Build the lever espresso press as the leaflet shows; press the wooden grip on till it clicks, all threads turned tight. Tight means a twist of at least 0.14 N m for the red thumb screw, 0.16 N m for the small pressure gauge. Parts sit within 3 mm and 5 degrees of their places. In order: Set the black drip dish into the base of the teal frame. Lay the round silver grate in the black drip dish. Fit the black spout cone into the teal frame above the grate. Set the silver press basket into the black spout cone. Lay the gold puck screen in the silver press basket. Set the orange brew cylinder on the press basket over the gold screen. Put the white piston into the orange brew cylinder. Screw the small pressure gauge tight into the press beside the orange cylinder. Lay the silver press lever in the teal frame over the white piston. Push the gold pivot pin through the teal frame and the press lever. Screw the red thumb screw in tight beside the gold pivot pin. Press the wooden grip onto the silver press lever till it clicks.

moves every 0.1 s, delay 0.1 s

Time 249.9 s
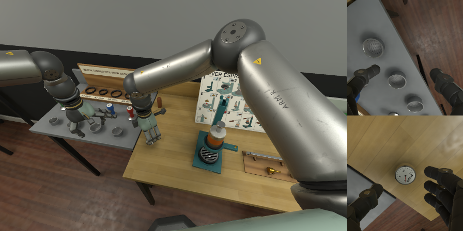C548 R473638342500600500559500419061t500457645i523536647m500536647r477537646e535529319 L412624339499600502431501427074t500547645i523398629m500455646r477399631e381523276

Rt500501500r500500501
Rt500501500m500502500r500502500
R501503499r500501500
R501508498e496504500
R501514497500499501500
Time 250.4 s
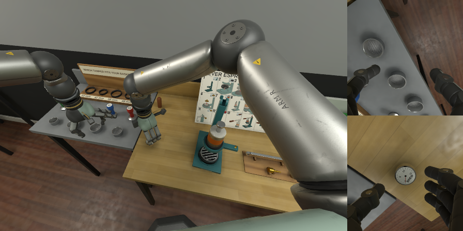C548 R472639342500600500559500419059t500460645i523537647m500537647r477537647e535529319 L412624339499600502431501427074t500547645i523398629m500455646r477399631e381523276

R500519497
R500522497t500504500i500496500m500496500r500496500
R501520499t500505500m500495500r500495500
R502517499i500498500m500498500r500498500e498519503
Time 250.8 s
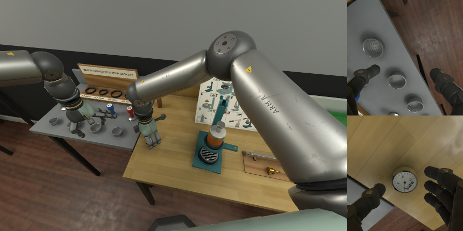C548 R472648342500600500559500419056t500462645i523535647m500536647r477536647e533534320 L412625339499600502431501427074t500547645i523398629m500455646r477399631e381524276

R501511499t500501500i500499500m500499500r500499500e500517503
R501506499t500502500i500499500m500499500r500499500e500512502
Rt500507498i500496499m500495499r500495499
Rt500501500i500499500m500499500r500498500
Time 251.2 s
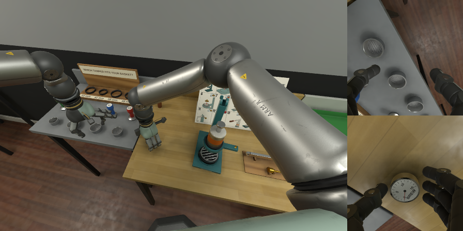C548 R472652342499600500559500419051t500465645i523534647m500533647r477534647e533540321 L412624339499600502431501427074t500547645i523398629m500455646r477399631e381523276

hold
Rt500502500i500498500m500498500r500498500
Rt500505500i500495500m500495500r500495500
hold
Rt500505500i500495500m500495500r500495500
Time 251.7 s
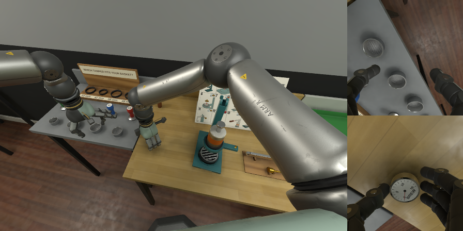C548 R472652342499600500559500419042t500469645i523530647m500529647r477529647e533540321 L412624339499600502431501427074t500547645i523398629m500455646r477399631e381523276

Rt500501500i500500501m500499500r500499500
Rt500506499i500498500m500496499r500498500
Rt500511497i500496499m500493498r500496499
Rt500515496i500493498m500491498r500494499
Rt500513496r500495498
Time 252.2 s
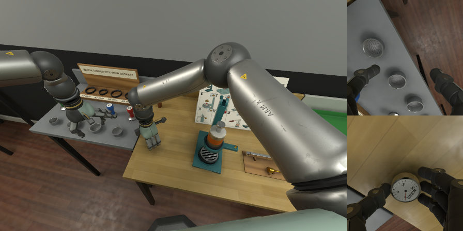C548 R472652342499600500559500419040t500472645i523526647m500529647r477525646e533540321 L412624339499600502431501427074t500547645i523398629m500455646r477399631e381523276

Rt500513496i500494499m500486497r500494499
Rm500484497
Rt500511497
Ri500499500r500496499
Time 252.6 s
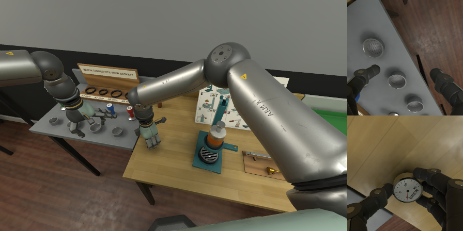C548 R472652342499600500559500419038t500475644i523520645m500531647r477522646e533540321 L412624339499600502431501427074t500547645i523398629m500455646r477399631e381523276

Rt500510498i500501500m500488498r500497499
R501498499t500508498i500502500m500489498r500498499
R501492499t500507499m500490498r500499500
R502484498t500506499
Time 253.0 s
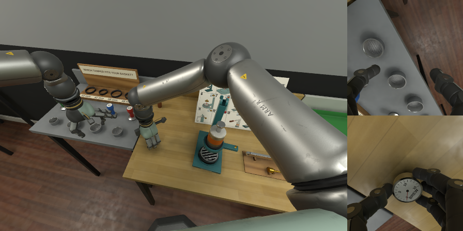C548 R472652342500600500559500419039t500474644i523520645m500531647r477522646e533540321 L412624339499600502431501427074t500547645i523398629m500455646r477399631e381523276

R504472496i500501501m500488497
R508460493500501500500r500499500
R514451487500502500500t500506499i500501501m500490498
R519447481500502500500t500505499i500501500m500492499r500501500
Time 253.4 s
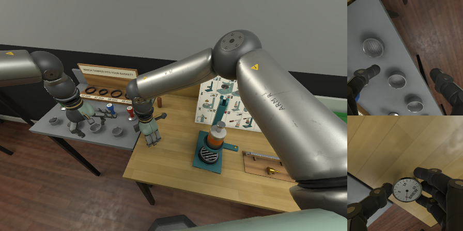C548 R474641340499600500559500419039t500473645i523521646m500530647r477522646e537532320 L412624339499600502431501427074t500547645i523398629m500455646r477399631e381523276

R523448478500502500500
R525449476500502499500t500504499i500501500e529465490
R526450474i500501500e530466488
R527451473499502500500m500491498e532470487
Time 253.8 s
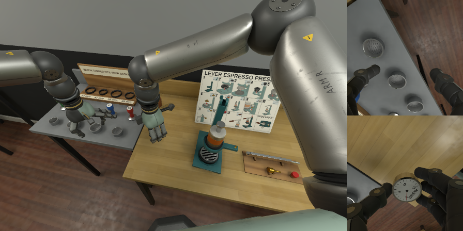C548 R482618332499600501556501417039t500473645i523522646m500530647r477523646e551516318 L412624339499600502431501427074t500547645i523398629m500455646r477399631e381523276

R528452473499503500500m500490498e533473485
R528453473t500505499e532474483
R526460475499502499500r500499500
R522467478
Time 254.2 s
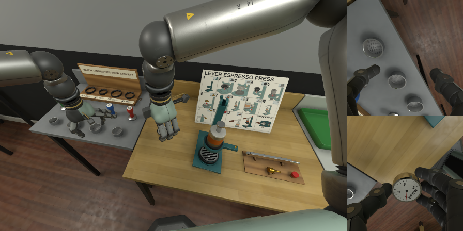C548 R494598320499600501554501416039t500473645i523523646m500530647r477523646e566503311 L412624339499600502431501427074t500547645i523398629m500455646r477399631e381523276

R516475483
R512484489499501500500
R506492494
R503497497
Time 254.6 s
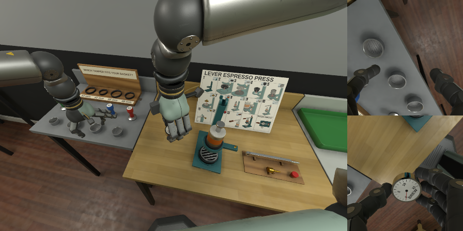C548 R501587313499600500552501415039t500472645i523523646m500530647r477522646e575498306 L412624339499600502432501427074t500547645i523398629m500455646r477399631e381524276

Rm500492498
Rt500505499
hold
Rm500491498
hold
R500500498
hold
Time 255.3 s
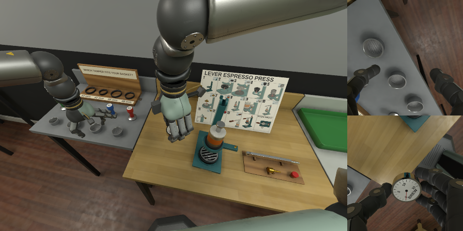C548 R502586313500600500552500415039t500472645i523523646m500530647r477522646e575498306 L412624339499600502431501427074t500547645i523398629m500455646r477399631e381524276

hold
hold
R502499499 B500498496
B498492483
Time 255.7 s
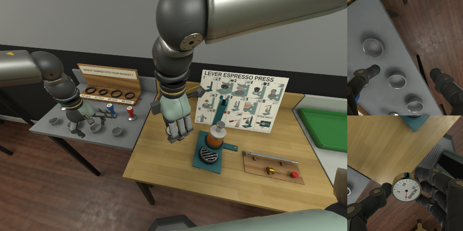C548 R501587312500600500552500415039t500472645i523523646m500530647r477522646e575498306 L412624339499600502431501427074t500547645i523398629m500455646r477399631e381524276

B496484466
B494477451
B493472441
B492469435
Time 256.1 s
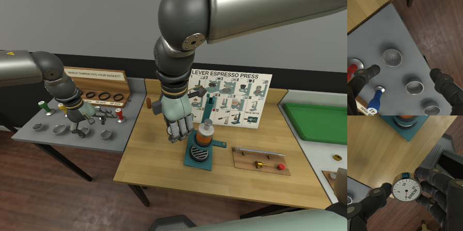C548 R503587313500600500552500415039t500472645i523523646m500530647r477522646e578498306 L413625339500600502431501427074t500547645i523398629m500455646r477399631e383523276

B492471438
B493475446
B495481458
B498490477
